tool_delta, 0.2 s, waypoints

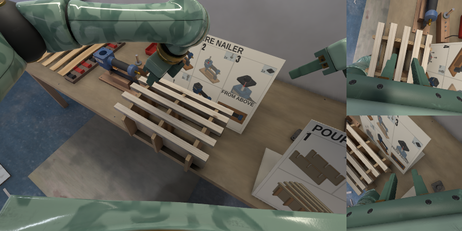R 304 273 304, -21 88 43, 90 0 43, 33. L -61 344 363, -39 88 26, 55 0 83, 33. Base. Head 3 57. Camera 603, -1 84 55, 100 2 0

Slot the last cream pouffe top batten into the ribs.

R500500500500499500500 L535500470500500500500 B500500500
